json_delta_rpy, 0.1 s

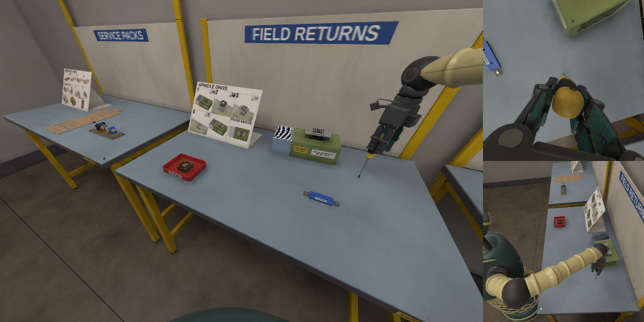R 778 -294 164, 2 1 -100, 68 -73 0, 31. Base. Camera 133 25 476, 77 24 -59, 30 -95 0

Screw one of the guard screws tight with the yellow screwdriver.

{"arm": {"position": {"x": 2.0, "y": 1.9, "z": 12.9}, "rotation": {"roll": 0.0, "pitch": 0.0, "yaw": 1.8}, "grip": 0.15}}
